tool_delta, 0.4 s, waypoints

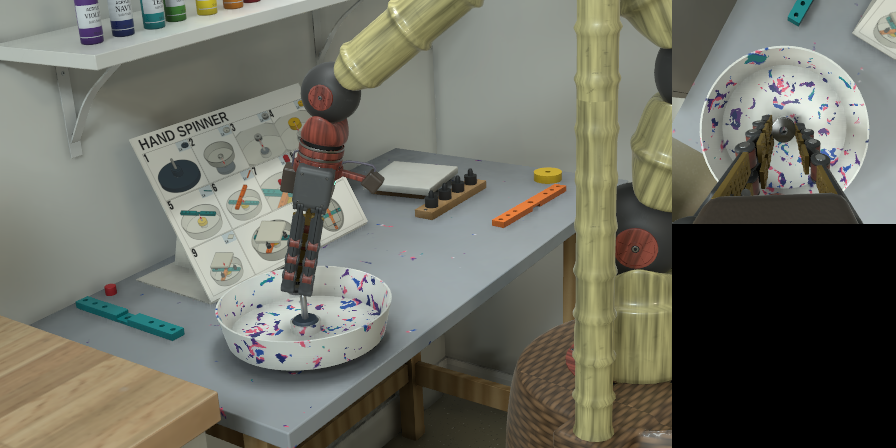R -97 591 1362, -24 97 3, 10 0 99, 29. Base. Camera 703, -3 35 93, 100 8 0

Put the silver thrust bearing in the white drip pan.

R492500510500500500471 B500500500
